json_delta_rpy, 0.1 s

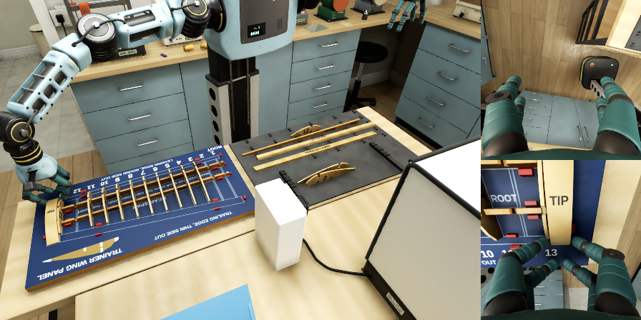R 204 -766 896, -3 0 -100, -21 -98 1, 29, tips 18 -23 130, 19 22 130, -19 10 126, -19 -10 126. L 303 505 1111, 0 0 -100, 0 -100 0, 112, tips 19 66 131, 19 -66 131, -19 -66 131, -19 66 131. Base. Camera 946 -637 1482, -64 40 -66, 55 83 -3

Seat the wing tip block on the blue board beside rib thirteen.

{"right": {"position": {"x": -0.3, "y": 0.0, "z": 2.3}}}
